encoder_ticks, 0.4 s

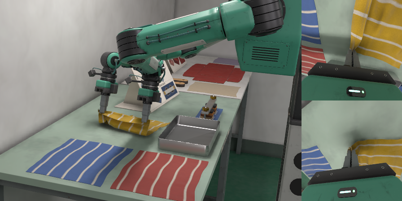R joints 56 23 -72 71 -112 71 53, 670 -95 68, 5 24 -97, -16 -96 -24, 2. L joints 72 2 -109 86 -110 84 -98, 478 -54 66, 3 23 -97, -15 -96 -23, 2. Torso joints 772. Base. Camera 57 1608 614, 23 -94 -26, -97 -25 6
2686,2312,1228,2859,770,2861,2648,2,2864,2073,813,3029,796,2999,932,2,772,0,0,2048

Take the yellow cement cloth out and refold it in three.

2636,2364,1262,2859,816,2790,2565,2,2835,1970,781,2908,798,3038,931,2,772,0,0,2048
